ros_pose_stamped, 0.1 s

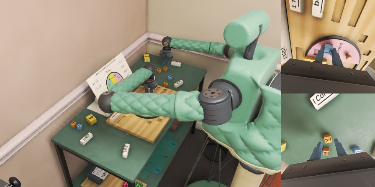R 824 -550 63, 0 0 -100, -100 5 0, 40. L 685 -121 70, 0 0 -100, -99 -15 0, 24. Base. Camera -178 1064 1236, 49 -61 -62, -79 -62 0
right_pose: {position: {x: 0.8238, y: -0.5496, z: 0.0630}, orientation: {x: 0.690, y: -0.724, z: 0.000, w: 0.000}}
right_gripper: {position: 0.0405}
left_pose: {position: {x: 0.6849, y: -0.1213, z: 0.0704}, orientation: {x: 0.758, y: -0.652, z: 0.000, w: 0.001}}
left_gripper: {position: 0.0245}
base: {forward: 0.0000, left: 0.0000, turn_left: 0.000}

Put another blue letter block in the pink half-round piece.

right_pose: {position: {x: 0.8247, y: -0.5469, z: 0.0639}, orientation: {x: 0.690, y: -0.724, z: 0.000, w: 0.000}}
left_pose: {position: {x: 0.6850, y: -0.1179, z: 0.0708}, orientation: {x: 0.758, y: -0.652, z: 0.000, w: 0.001}}
left_gripper: {position: 0.0005}
